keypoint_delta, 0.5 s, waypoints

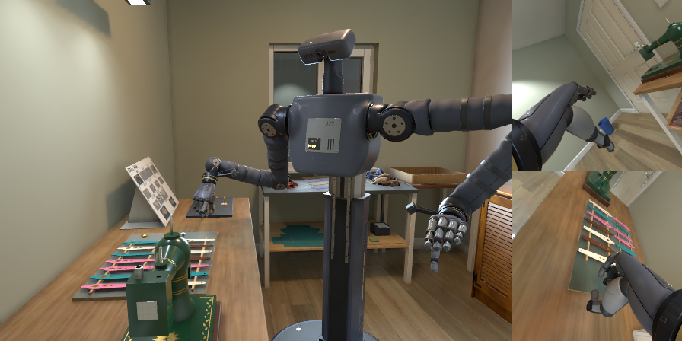R -196 387 1263, -1 100 1, -26 0 -97, 17, tips 17 25 106, 17 69 107, 6 44 74, -10 40 66, -21 39 60. L 394 307 690, -43 70 -57, 42 72 56, 96, tips 15 12 123, 21 -106 124, 4 -106 125, -13 -107 122, -28 -104 102. Base. Camera 459, 0 16 99, 100 1 0

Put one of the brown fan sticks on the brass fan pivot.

R489510341491500508513500496t500499500i499500500m500500500r500500499l500500500 L500500500 B500500500
